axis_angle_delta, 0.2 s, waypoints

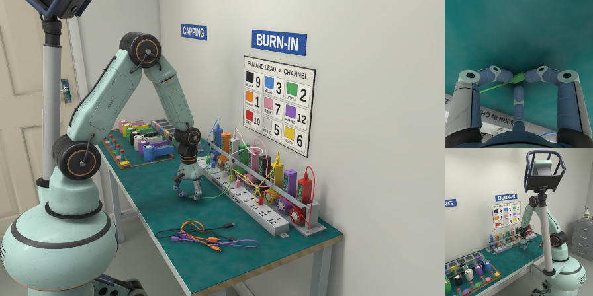R 353 40 5, 2 -2 -100, -4 100 -2, 24, tips 0 -20 132, 17 10 133, -18 10 133. Base. Camera -134 -1077 683, 45 81 -37, 87 -49 -1

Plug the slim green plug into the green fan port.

position: 0.0 0.0 -0.3; rotation: -0.36 -0.79 0.50 0.5; gripper: 2.5; thumb: 0.0 0.0 0.1; index: 0.0 0.0 0.0; middle: 0.0 0.0 0.0
base: 0.1 0.1 0.0
